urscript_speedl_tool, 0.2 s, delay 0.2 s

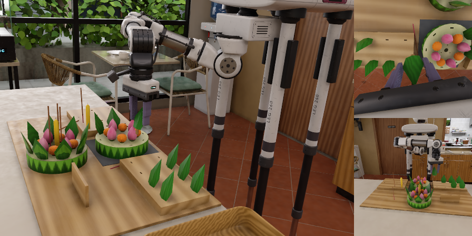R -86 359 974, 1 100 1, -69 0 72, 48. Base. Camera 517, 2 34 94, 100 -6 0

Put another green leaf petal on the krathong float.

speedl(in_tool([-0.177, 0.197, -0.026, 0.00, -0.01, -0.78]), a=5)
rq_move(167)
set_base([0.000, 0.000, 0.00])
